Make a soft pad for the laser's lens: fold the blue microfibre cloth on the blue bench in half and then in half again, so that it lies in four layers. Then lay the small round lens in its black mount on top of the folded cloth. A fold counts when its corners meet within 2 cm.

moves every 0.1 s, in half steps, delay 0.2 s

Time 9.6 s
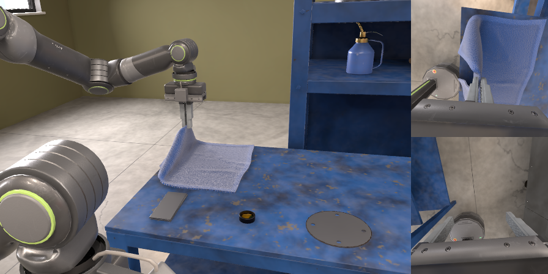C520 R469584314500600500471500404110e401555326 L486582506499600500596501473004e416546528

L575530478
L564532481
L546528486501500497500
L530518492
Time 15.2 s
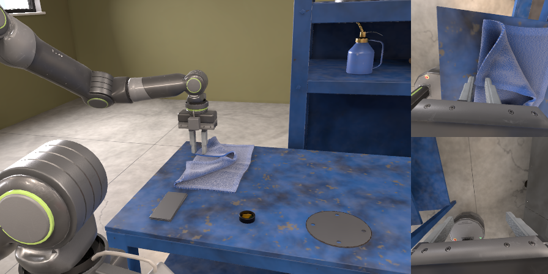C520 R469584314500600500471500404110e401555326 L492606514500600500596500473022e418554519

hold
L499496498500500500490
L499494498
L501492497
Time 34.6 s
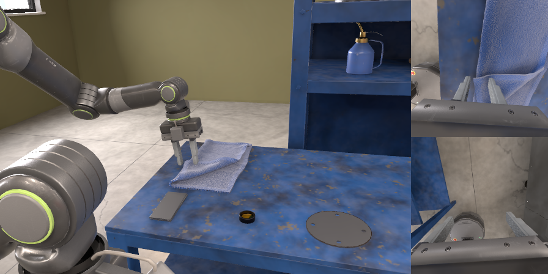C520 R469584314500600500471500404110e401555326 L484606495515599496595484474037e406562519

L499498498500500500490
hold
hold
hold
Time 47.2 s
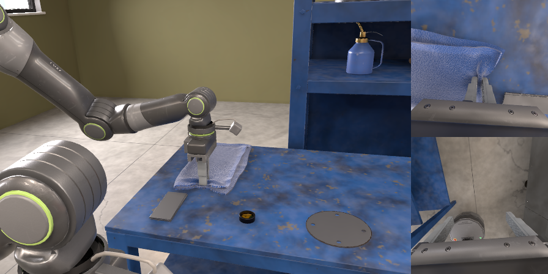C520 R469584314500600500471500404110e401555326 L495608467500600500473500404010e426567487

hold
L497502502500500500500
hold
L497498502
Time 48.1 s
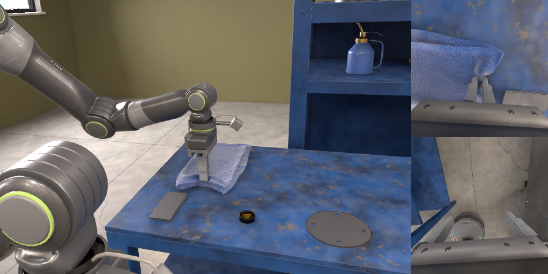C520 R469584314500600500471500404110e401555326 L496604469500600500473500404009e427566489

L519428564500500490500
L521444578499500496500
L525462587501500504500
L525482591500500507500
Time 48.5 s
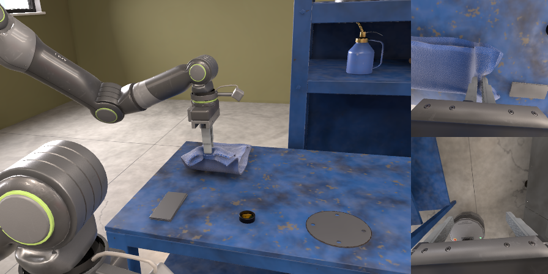C520 R469584314500600500471500404110e401555326 L500588480505600500473502404009e430557500

L524498590500500507500
L523512584
L520518576
L513518559
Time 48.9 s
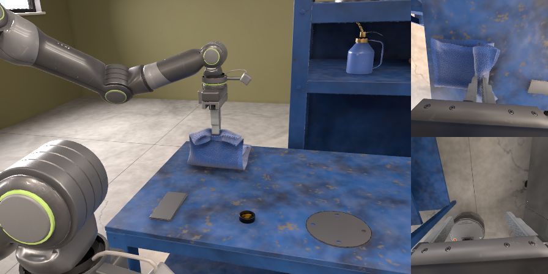C520 R469584314500600500471500404110e401555326 L506584500500600500473500404009e435546508

L508512540
L502504521
hold
hold
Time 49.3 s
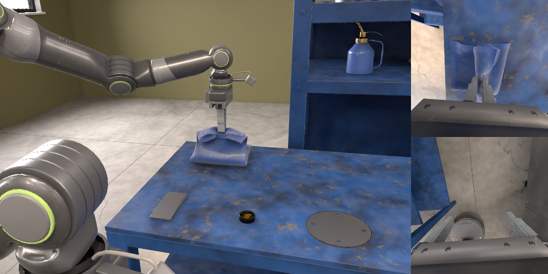C520 R469584314500600500471500404110e401555326 L510588514500600500473500404009e437542510

hold
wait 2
L496498498
hold
hold
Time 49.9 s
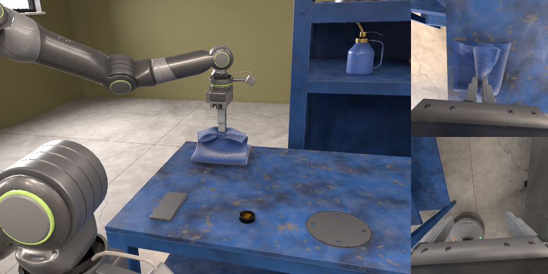C520 R469584314500600500471500404110e401555326 L510589515500600500473500404009e437541510

hold
L498516504
L500534510
L502548513
L502554518
L500548514
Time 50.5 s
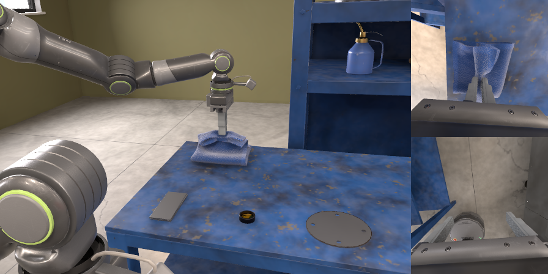C520 R469584314500600500471500404110e401555326 L510593516500600500473500404009e437542509

L498532508500500500527
L498516504
hold
hold
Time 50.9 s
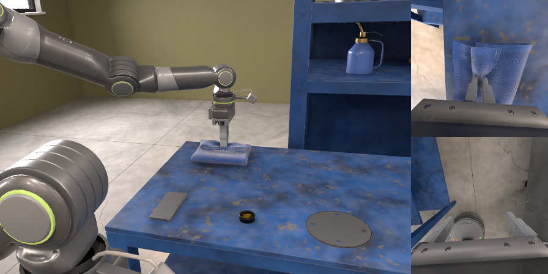C520 R469584314500600500471500404110e401555326 L512603519499600500473500404009e439542505

hold
hold
L496496501501500497500
L500490517
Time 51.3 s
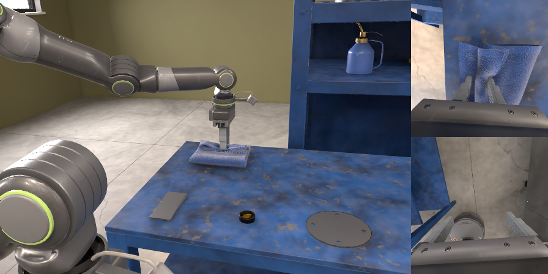C520 R469584314500600500471500404110e401555326 L512604520499600500473500404036e440541505

L506480537502500496500
L511460548504500492500
L511448545505500489503
L508454497502500492500
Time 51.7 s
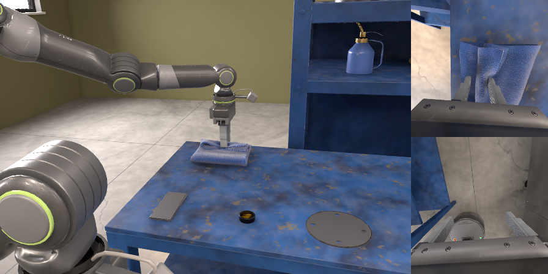C520 R469584314500600500470500404110e401555326 L513602524501600500473501404036e441539506

L502470443499500496504
L500486413
L499498406
L499502406
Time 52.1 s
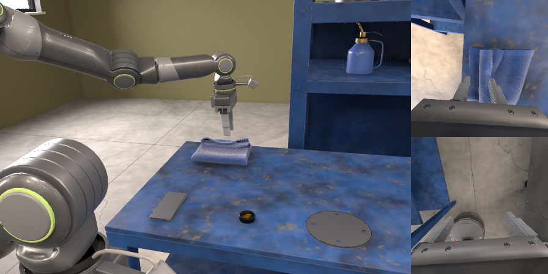C520 R469584314500600500471500404110e401555326 L516594524507600502473504404040e439538509

L499502406497500499504
L501500408
L499500406
L501500405499500498500
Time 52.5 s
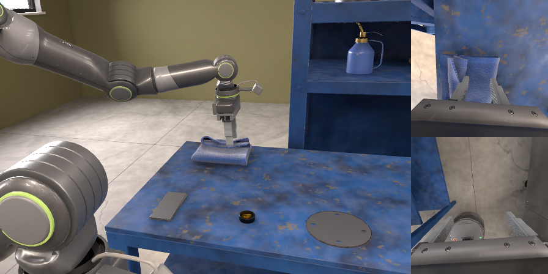C520 R469584314500600500470500404110e401555326 L517594503507600502473504404044e439546502

L501500405498500497504
L502500407
L501500408497500499500
L499500406
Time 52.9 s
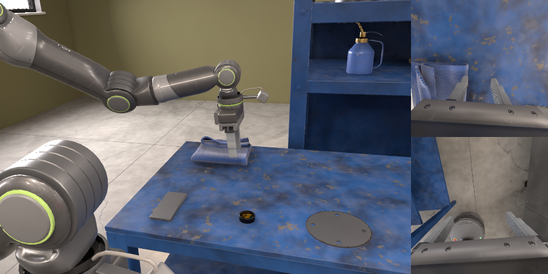C520 R469584314500600500471500404110e401555326 L518595482508600501473503404048e440551491

L499500406499500498504
L501500408499500498500
L501500408
L501500408497500499500
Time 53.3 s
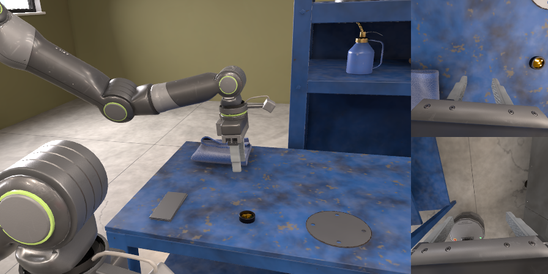C520 R469584314500600500471500404110e401555326 L519595462509600499473502404052e442553478

L501502408497500499503
L500502411499500498500
L499500416
L499498433499500498500
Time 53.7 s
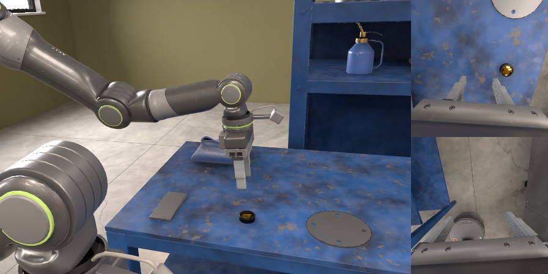C520 R469584314500600500471500404110e401555326 L520596441509600498473500404055e444551463

L499498452
L499498477
hold
hold
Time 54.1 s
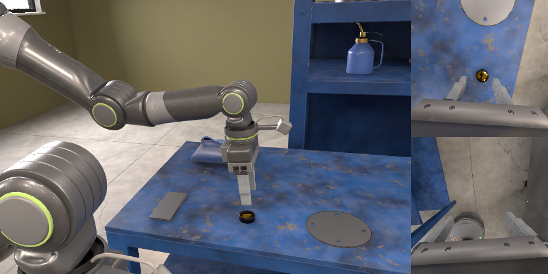C520 R469584313500600500471500404110e401555326 L520597426510599498473500404055e445548453

hold
hold
L495498503
hold
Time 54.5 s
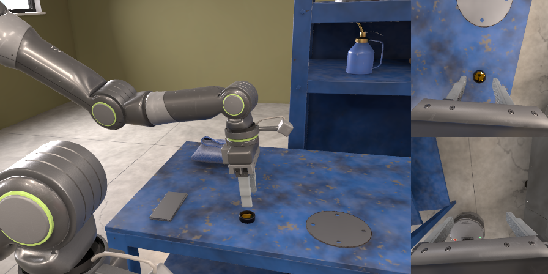C520 R469584314500600500471500404110e401555326 L520597425510599497473500404055e445548452

hold
hold
L494494523499500503495
L492488546501500504482
L490484572502500506500
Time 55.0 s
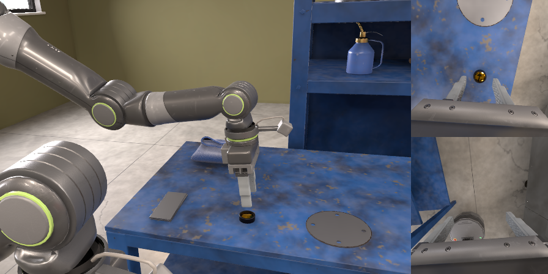C520 R469584314500600500471500404110e401555326 L520597425510599497473500404055e445548452

L488482590503500508468
L487482605502500511500
L483486615502500511468
L483492618502500506500
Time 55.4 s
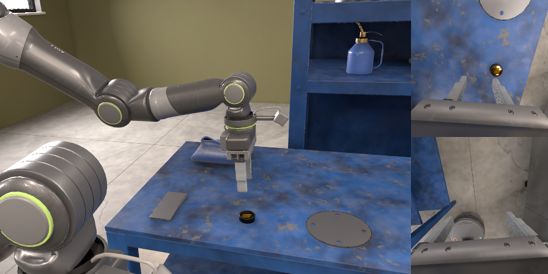C520 R469584313500600500471500404110e401555326 L519594440505600499473500404047e446549462

L483496618501500502492
L482500616501500502500
L479506615
L479508615
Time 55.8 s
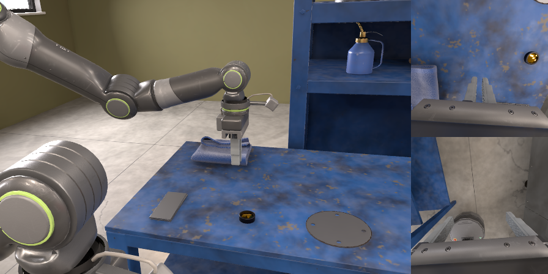C520 R469584314500600500471500404110e401555326 L516592466500600500473500404010e444550480

L480508613500500500490
L483508603
L484506588
L488502564
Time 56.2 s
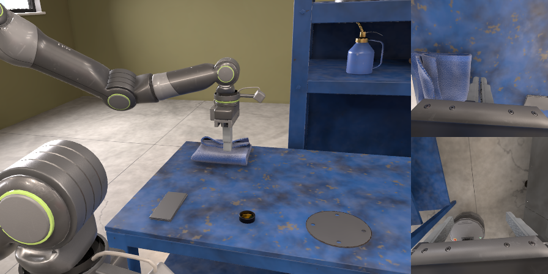C520 R469584314500600500471500404110e401555326 L512594492500600500473500404000e439549497

L489502544
L493500522
hold
hold
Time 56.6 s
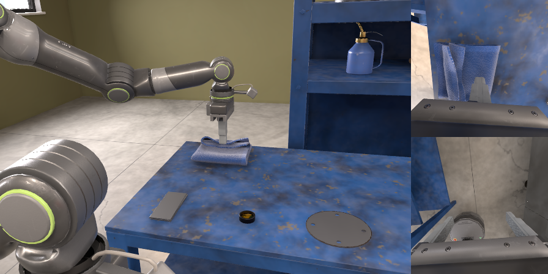C520 R469584314500600500471500404110e401555326 L510596507500600500473500404000e436546506

hold
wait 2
L497496495
L496496493
hold
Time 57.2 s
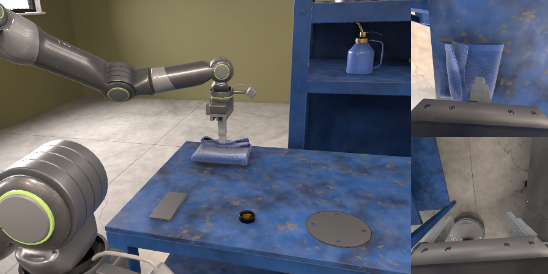C520 R469584314500600500471500404110e401555326 L510596508500600500473500404000e436546506

hold
hold
L500498517500500500517
L502500535500500500540
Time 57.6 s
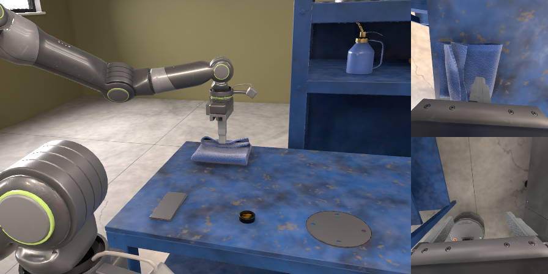C520 R469584314500600500471500404110e401555326 L510596508500600500473500404000e436546506

L505500547499500498540
L507500553499500498540
L505498547502500499540
L501498533502500499540
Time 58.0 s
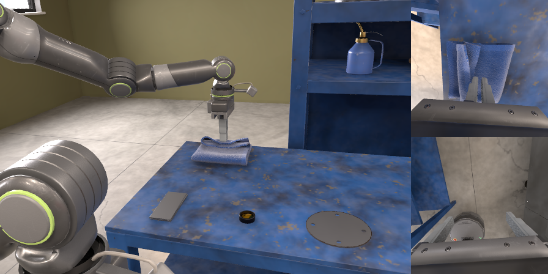C520 R469584314500600500471500404110e401555326 L511596516500600499473499404014e437543507

L497496517
L498496504
hold
L494500499
